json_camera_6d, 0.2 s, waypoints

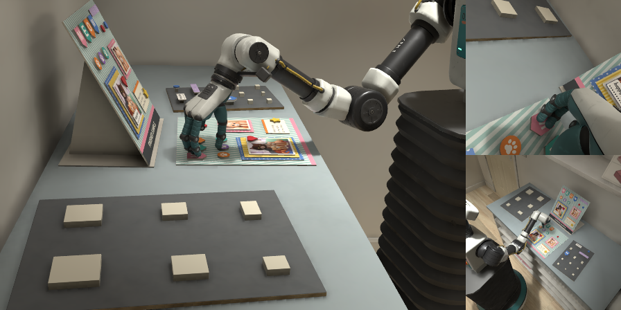R -57 -19 1275, -1 91 42, -78 25 -57, 46, tips 15 16 124, 24 77 125, 6 77 125, -10 41 65, -21 40 59. Base. Camera 506, 4 -92 -39
{"arm": {"position": [-0.057, -0.019, 1.275], "rotation": [0.621, 0.330, -0.711, -0.784, 0.253, -0.567], "gripper": 0.046, "thumb": [0.015, 0.016, 0.124], "index": [0.024, 0.077, 0.125], "middle": [0.006, 0.077, 0.125], "ring": [-0.010, 0.041, 0.065], "little": [-0.021, 0.040, 0.059]}, "base": [0.000, 0.000, 0.000]}

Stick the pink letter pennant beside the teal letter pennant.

{"arm": {"position": [-0.057, -0.024, 1.273], "rotation": [0.626, 0.325, -0.709, -0.780, 0.261, -0.569], "gripper": 0.045, "thumb": [0.015, 0.019, 0.124], "index": [0.024, 0.076, 0.125], "middle": [0.006, 0.076, 0.125], "ring": [-0.010, 0.040, 0.066], "little": [-0.021, 0.039, 0.060]}, "base": [0.000, 0.000, 0.000]}
